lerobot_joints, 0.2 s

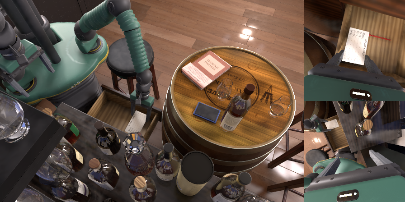R joints -6 -3 8 78 1 105 -4, 359 -118 547, 0 0 -100, 31 -95 0, 110. L joints 31 42 29 109 -3 27 -73, 509 174 113, 13 -29 -95, -92 -39 0, 76. Torso joints 491. Base. Camera 979 -85 1172, -41 30 -86, 64 77 -4
{"right_j1.pos": -6.3, "right_j2.pos": -3.4, "right_j3.pos": 7.8, "right_j4.pos": 78.5, "right_j5.pos": 0.5, "right_j6.pos": 104.9, "right_j7.pos": -3.7, "right_grip.pos": 100, "left_j1.pos": 30.5, "left_j2.pos": 42.5, "left_j3.pos": 29.2, "left_j4.pos": 109.2, "left_j5.pos": -3.1, "left_j6.pos": 27.2, "left_j7.pos": -73.2, "left_grip.pos": 69, "t1.pos": 490.6, "forward.pos": 0.0, "left.pos": 0.0, "turn_left.pos": 0.0}

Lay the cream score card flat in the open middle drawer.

{"right_j1.pos": -6.3, "right_j2.pos": -3.3, "right_j3.pos": 7.8, "right_j4.pos": 78.4, "right_j5.pos": 0.5, "right_j6.pos": 104.9, "right_j7.pos": -3.7, "right_grip.pos": 100, "left_j1.pos": 30.0, "left_j2.pos": 44.6, "left_j3.pos": 28.4, "left_j4.pos": 108.9, "left_j5.pos": -3.7, "left_j6.pos": 25.4, "left_j7.pos": -73.3, "left_grip.pos": 67, "t1.pos": 490.6, "forward.pos": -0.1, "left.pos": 0.0, "turn_left.pos": 0.0}
